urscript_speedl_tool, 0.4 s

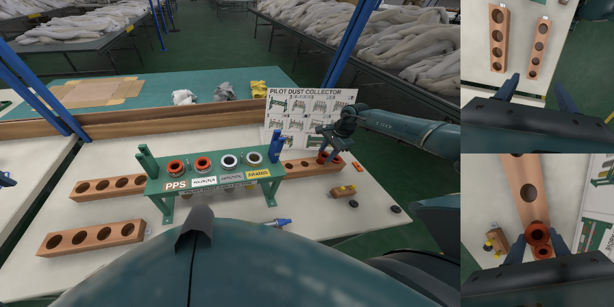R 417 503 445, 0 100 0, -17 0 99, 48. L -472 285 132, 0 100 1, 16 1 -99, 70. Base. Head -10 48. Camera 616, 0 75 67, 100 0 0

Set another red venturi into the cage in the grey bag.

speedl(in_tool([0.071, 0.013, -0.109, 0.00, 0.00, 0.00]), a=5) # right
rq_move(158) # right
speedl(in_tool([0.000, 0.000, 0.000, 0.00, 0.00, 0.00]), a=5) # left
rq_move(93) # left
set_base([0.000, 0.000, 0.000])
set_head([0.00, 0.00])
